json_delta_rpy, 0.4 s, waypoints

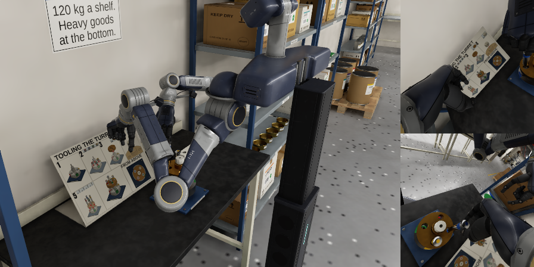R 393 119 280, 0 1 -100, -50 87 1, 10, tips 15 30 124, 15 65 125, 6 44 63, -10 42 56, -22 42 51. L 405 331 341, 0 0 -100, -97 26 0, 24, tips 15 -19 125, 15 -74 125, 6 -43 74, -10 -40 66, -21 -39 60. Base. Camera -391 1029 892, 51 -74 -44, -81 -58 2

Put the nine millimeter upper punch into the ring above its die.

{"right": {"position": {"x": -1.6, "y": -1.5, "z": -21.8}, "grip": 0.00, "thumb": {"thumb_x": 1.1, "thumb_y": 14.4, "thumb_z": -3.9}, "index": {"index_x": 2.0, "index_y": -13.6, "index_z": -3.9}, "middle": {"middle_x": 0.0, "middle_y": 0.1, "middle_z": 0.0}, "ring": {"ring_x": -0.1, "ring_y": -0.3, "ring_z": 0.0}, "little": {"little_x": 0.5, "little_y": -0.4, "little_z": 0.3}}, "left": {"position": {"x": -0.1, "y": 0.1, "z": 0.0}, "thumb": {"thumb_x": 0.1, "thumb_y": 0.6, "thumb_z": -0.1}, "index": {"index_x": -0.1, "index_y": 0.2, "index_z": 0.0}, "middle": {"middle_x": -0.4, "middle_y": -0.4, "middle_z": -0.7}, "ring": {"ring_x": 0.0, "ring_y": 0.0, "ring_z": 0.1}, "little": {"little_x": 0.3, "little_y": 0.0, "little_z": 0.0}}, "base": {"forward": 0.1, "left": 0.0, "turn_left": 0.0}}
